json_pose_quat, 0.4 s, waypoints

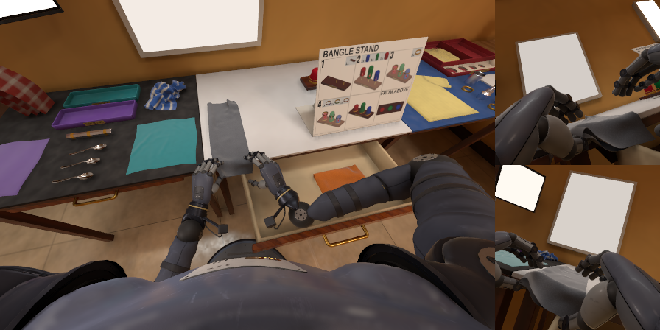R 413 -27 799, 58 60 -56, 64 10 76, 77, tips 15 1 124, 21 93 125, 4 93 125, -12 94 122, -28 93 108. L 422 75 796, 82 -41 -41, -47 -7 -88, 30, tips 15 -24 124, 21 -69 125, 4 -70 125, -13 -71 122, -28 -72 109. Base. Head -3 58. Camera 119 -4 1302, 53 -3 -85, -5 -100 0
{"right": {"position": [0.413, -0.027, 0.799], "rotation": [0.085, 0.487, 0.736, 0.462], "gripper": 0.077, "thumb": [0.015, 0.001, 0.124], "index": [0.021, 0.093, 0.125], "middle": [0.004, 0.093, 0.125], "ring": [-0.012, 0.094, 0.122], "little": [-0.028, 0.093, 0.108]}, "left": {"position": [0.422, 0.075, 0.796], "rotation": [0.221, -0.535, 0.647, -0.497], "gripper": 0.030, "thumb": [0.015, -0.024, 0.124], "index": [0.021, -0.069, 0.125], "middle": [0.004, -0.070, 0.125], "ring": [-0.013, -0.071, 0.122], "little": [-0.028, -0.072, 0.109]}, "base": [0.000, 0.000, 0.000], "head": [-0.054, 1.012]}

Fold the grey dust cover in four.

{"right": {"middle": [0.004, 0.092, 0.125], "little": [-0.028, 0.094, 0.107]}, "left": {"position": [0.421, 0.075, 0.803], "rotation": [0.211, -0.559, 0.645, -0.476], "gripper": 0.031, "index": [0.021, -0.070, 0.126]}}
